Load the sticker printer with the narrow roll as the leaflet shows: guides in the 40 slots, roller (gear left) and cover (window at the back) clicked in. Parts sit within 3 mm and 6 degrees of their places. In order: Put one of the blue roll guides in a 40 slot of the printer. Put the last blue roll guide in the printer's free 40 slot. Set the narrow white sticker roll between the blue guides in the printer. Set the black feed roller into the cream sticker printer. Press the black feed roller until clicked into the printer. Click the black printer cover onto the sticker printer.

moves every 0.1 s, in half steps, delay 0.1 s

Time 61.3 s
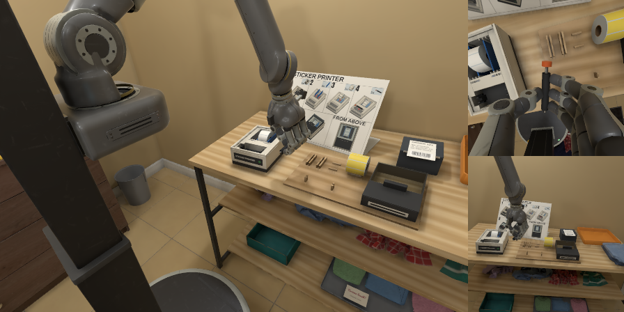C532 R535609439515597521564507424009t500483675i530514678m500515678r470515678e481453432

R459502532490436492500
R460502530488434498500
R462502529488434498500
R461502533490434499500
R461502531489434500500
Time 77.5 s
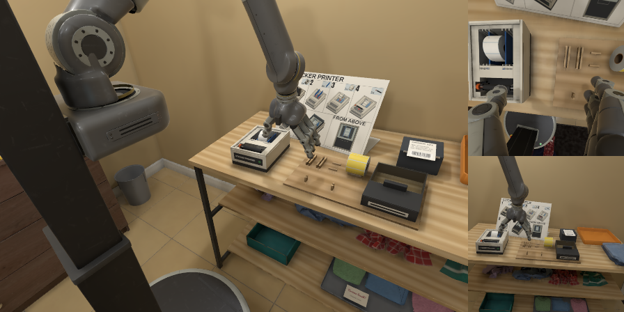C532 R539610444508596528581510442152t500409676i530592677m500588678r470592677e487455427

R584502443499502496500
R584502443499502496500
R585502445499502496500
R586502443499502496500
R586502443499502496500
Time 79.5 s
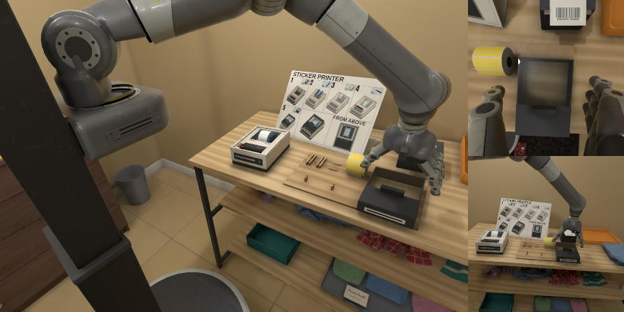C532 R609620399518595525579501439152t500407676i530590678m500590678r470591678e518495403

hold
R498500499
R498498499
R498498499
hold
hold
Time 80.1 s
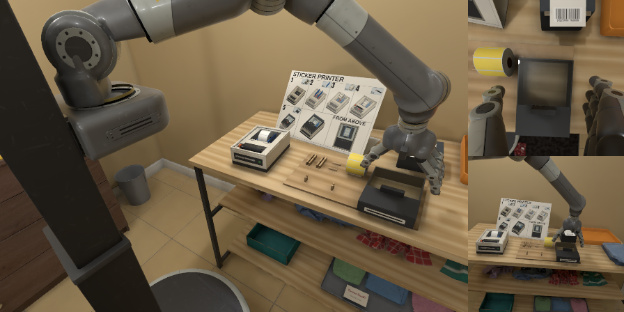C532 R609620400518595525579501439152t500407676i530590678m500590678r470591678e518495403

R484508486
R473516474
R474524472498502499500
R481530476
R488536487
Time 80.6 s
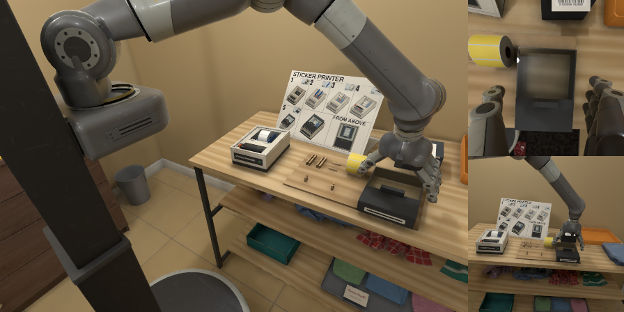C532 R604624395519595524579500438152t500407676i530590678m500590678r470591678e518493401

R494538494
R496536499
R498530499
R498518499501500498500
hold
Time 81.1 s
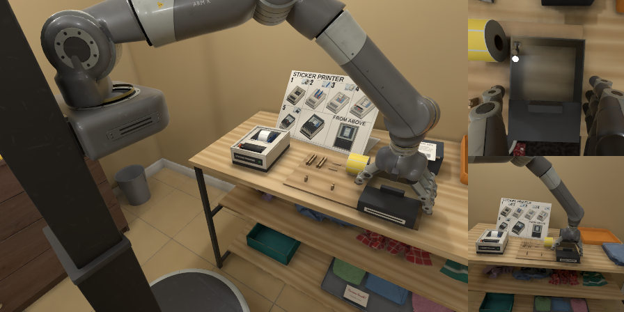C532 R604633394519595524579500438152t500407676i530590678m500590678r470591678e519500400

hold
hold
Rt500505500i500496500m500496500r500496500
Ri500495500m500495500r500495500
Rt500505500m500495500r500495500
Rt500504500i500496500m500495500r500496500
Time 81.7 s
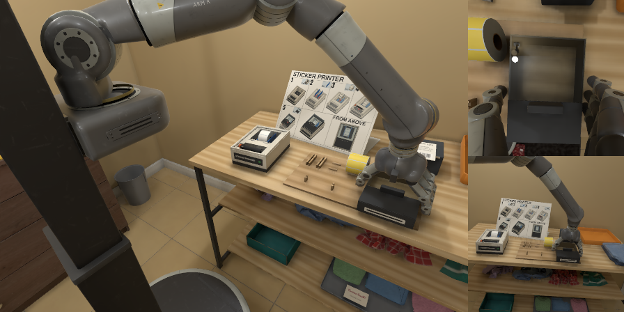C532 R604633394519595524579500438150t500412676i530586678m500586678r470586678e519500399

Rt500504500i500496500m500495500r500496500
Ri500496500m500495500r500496500
Rt500503500i500496500m500496500r500496500
Rt500503500i500496500m500496500r500496500
Rt500503500i500496500m500501500r500496500
Rt500498500i500496500r500496500
Rt500505501i500498500m500497500r500498500
Rt500520504i500491502m500488502r500491502
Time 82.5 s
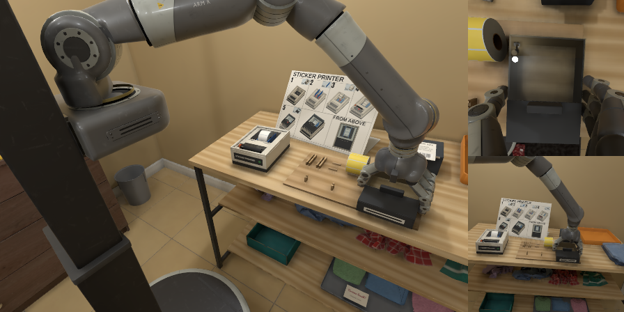C532 R604633394519595524579500438141t500416676i530577678m500580678r470577678e519500399

Rt500537504i500485503m500480503r500485503
Rt500540503i500481503m500480503r500481503
R499496497t500540503i500479503m500478503r500479503
R499480497t500539502r500478503
R496456499m500477503
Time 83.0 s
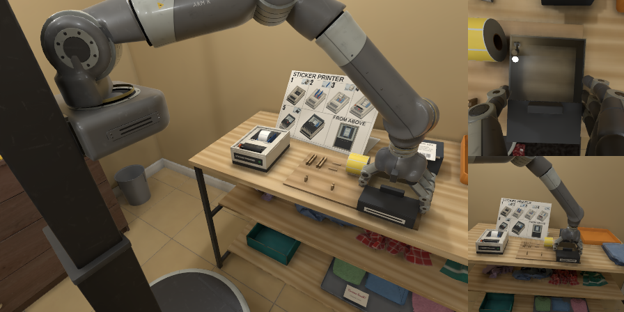C532 R604632394519595524579500438134t500420677i530577679m500577678r470577678e519500399

R494428500e489464524
R492410504
R476410521
R458420536
R439440553499498502500
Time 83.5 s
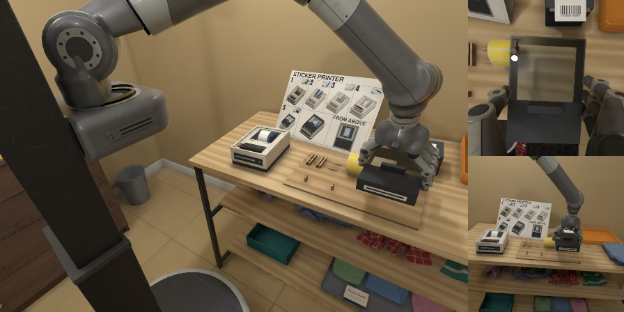C532 R600612397520595524578499438134t500421677i530577678m500577678r470577678e515484404

R429460562499496502500
R423480568
R420492569
R420498571501498503500e462476552
R420498571e462480552
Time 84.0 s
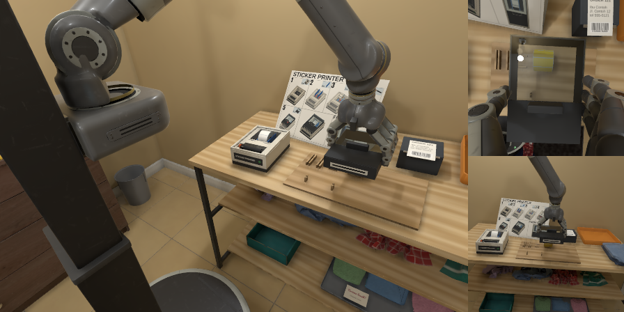C532 R581604415519595524579499439134t500421677i530577678m500577678r470577678e503465414

R420500569499498502500
R421500567500498500500
R420500569
R420500569501496503500
R422502570
